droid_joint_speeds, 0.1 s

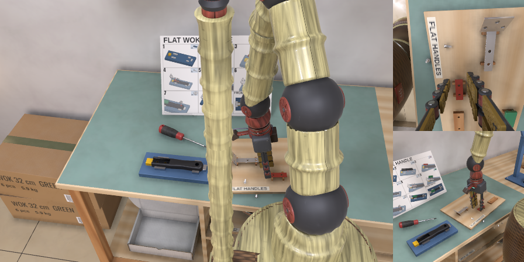R joints -23 21 11 135 -33 18 138, 373 96 62, 2 -17 -99, 99 12 0, 34. Torso joints 144. Camera -504 127 1080, 70 15 -70, 15 -99 -6

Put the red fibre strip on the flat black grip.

[0.00, 0.00, 0.00, 0.00, 0.00, 0.00, 0.00, 0.74, 0.000]
